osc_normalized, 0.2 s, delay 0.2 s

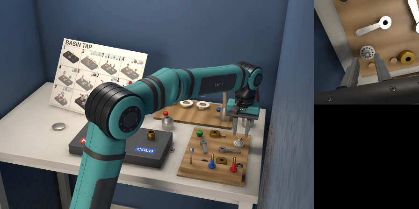R 705 -373 64, 0 0 -100, 0 100 0, 31. Camera -546 -460 837, 84 27 -47, 31 -95 0

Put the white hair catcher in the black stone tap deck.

[0.005, 0.007, -0.060, 0.000, 0.000, 0.000, 0.43]
